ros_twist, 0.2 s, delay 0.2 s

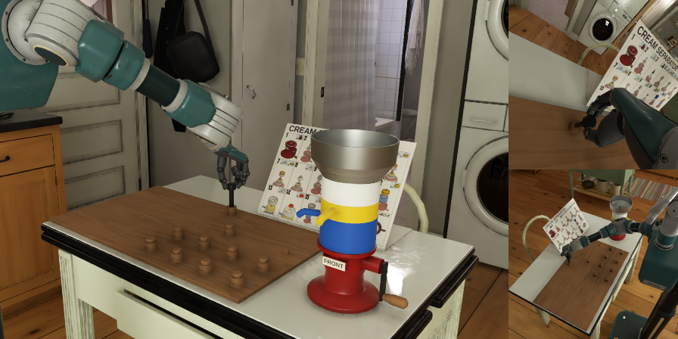R 643 -112 878, -1 0 -100, 91 -42 -1, 23, tips 15 26 124, 24 64 126, 6 64 126, -10 40 66, -22 39 59. Camera -517 -962 1329, 80 53 -27, 56 -83 2

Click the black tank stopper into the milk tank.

twist: {linear: {x: 0.000, y: 0.000, z: 0.000}, angular: {x: 0.00, y: 0.00, z: 0.00}}
gripper: {position: 0.006}
thumb: {thumb_x: 0.000, thumb_y: 0.000, thumb_z: 0.000}
index: {index_x: 0.000, index_y: -0.012, index_z: 0.002}
middle: {middle_x: 0.000, middle_y: -0.007, middle_z: 0.001}
ring: {ring_x: 0.000, ring_y: 0.000, ring_z: -0.011}
little: {little_x: 0.000, little_y: 0.000, little_z: 0.000}
